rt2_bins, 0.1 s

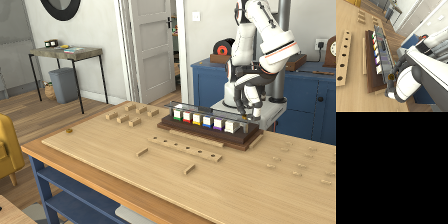R 496 237 945, 0 1 -100, -61 -79 -1, 13, tips 25 43 155, 24 91 156, 9 61 105, -14 57 93, -31 56 84. Base. Camera 1372 619 1358, -71 -60 -37, -62 78 -7

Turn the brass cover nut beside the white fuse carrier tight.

0 128 128 128 127 129 170 232 128 128 128 128 128 128 128 128 128 128 128 128 128 128 128 128 128 128
